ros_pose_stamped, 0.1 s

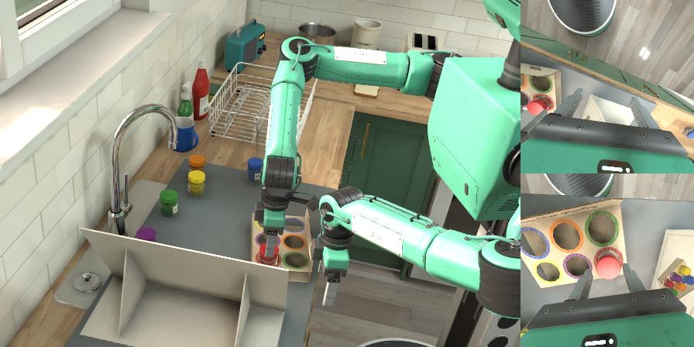R 580 -10 106, 1 0 -100, 21 98 1, 57. L 508 200 164, 1 0 -100, 20 98 0, 90. Base. Camera 935 1098 1071, -23 -81 -55, -97 21 9
right_pose: {position: {x: 0.5797, y: -0.0097, z: 0.1064}, orientation: {x: 0.108, y: 0.994, z: 0.002, w: 0.004}}
right_gripper: {position: 0.0571}
left_pose: {position: {x: 0.5078, y: 0.2005, z: 0.1639}, orientation: {x: 0.098, y: 0.995, z: -0.001, w: 0.004}}
left_gripper: {position: 0.0901}
base: {forward: 0.0000, left: 0.0000, turn_left: 0.000}

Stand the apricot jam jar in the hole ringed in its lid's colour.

right_pose: {position: {x: 0.5909, y: -0.0525, z: 0.1232}, orientation: {x: 0.142, y: 0.990, z: 0.001, w: 0.003}}
right_gripper: {position: 0.0601}
left_pose: {position: {x: 0.5075, y: 0.2006, z: 0.1641}, orientation: {x: 0.098, y: 0.995, z: 0.000, w: 0.004}}
base: {forward: 0.0000, left: 0.0002, turn_left: 0.000}
